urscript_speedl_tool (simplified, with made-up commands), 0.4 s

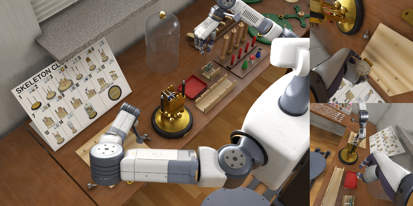R 191 1037 1021, 8 99 -15, -87 -1 -49, 4, tips 15 33 124, 16 61 126, 7 43 74, -10 40 66, -22 39 60. L -176 1229 752, -66 75 4, -61 -50 -61, 37, tips 15 -12 124, 15 -84 125, 6 -44 63, -10 -41 57, -22 -41 51. Base. Camera 1322, -2 81 59, 100 2 0

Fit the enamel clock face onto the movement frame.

right: speedl(in_tool([0.000, 0.000, 0.000, 0.00, 0.00, 0.00]), a=5)
right: rq_move(244)
right: set_thumb([0.000, 0.000, 0.000])
right: set_index([0.000, 0.000, 0.000])
right: set_middle([0.000, 0.000, 0.000])
right: set_ring([0.000, 0.000, 0.000])
right: set_little([0.000, 0.000, 0.000])
left: speedl(in_tool([0.017, 0.000, -0.033, 0.01, -0.01, 0.02]), a=5)
left: rq_move(196)
left: set_thumb([0.000, 0.000, 0.000])
left: set_index([0.000, 0.000, 0.000])
left: set_middle([0.000, 0.000, 0.000])
left: set_ring([0.001, -0.004, -0.002])
left: set_little([0.000, 0.000, 0.000])
set_base([0.000, 0.000, 0.000])
